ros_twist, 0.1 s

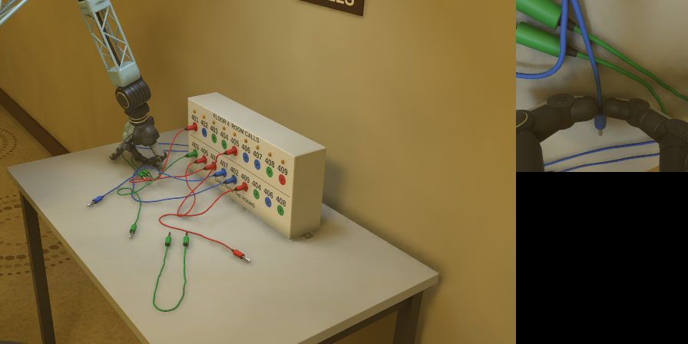R 649 271 4, 18 21 -96, -60 80 6, 4, tips 0 -16 157, 30 121 160, 0 11 160, -30 125 157. Base. Camera 137 -1589 888, 40 81 -43, 90 -43 3

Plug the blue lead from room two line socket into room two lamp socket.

twist: {linear: {x: 0.000, y: 0.000, z: 0.000}, angular: {x: 0.00, y: 0.00, z: 0.00}}
gripper: {position: 0.000}
thumb: {thumb_x: 0.000, thumb_y: 0.029, thumb_z: -0.013}
index: {index_x: 0.000, index_y: -0.041, index_z: 0.036}
middle: {middle_x: 0.000, middle_y: -0.043, middle_z: -0.024}
ring: {ring_x: 0.000, ring_y: -0.032, ring_z: 0.027}
cmd_vel: {linear: {x: 0.000, y: 0.000}, angular: {z: 0.00}}
